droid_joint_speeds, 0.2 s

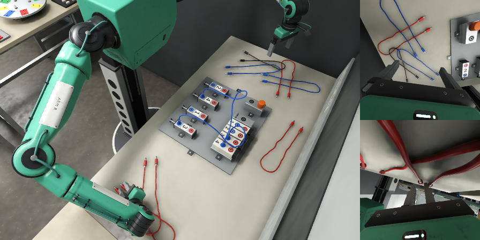R joints 59 67 -95 80 114 -104 1, 353 -480 26, -79 29 -53, -6 -91 -42, 22. L joints 98 68 -104 102 -88 83 -170, 556 430 211, -1 0 -100, -39 -92 0, 110. Torso joints 737. Base. Camera 725 -598 956, -34 46 -82, 81 59 -1

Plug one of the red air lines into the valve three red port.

[0.06, -0.07, -0.07, 0.15, -0.31, 0.02, 0.68, 0.80, 0.00, 0.00, 0.00, 0.00, 0.00, 0.00, 0.00, 0.00, 0.000, 0.000, 0.000, 0.00]
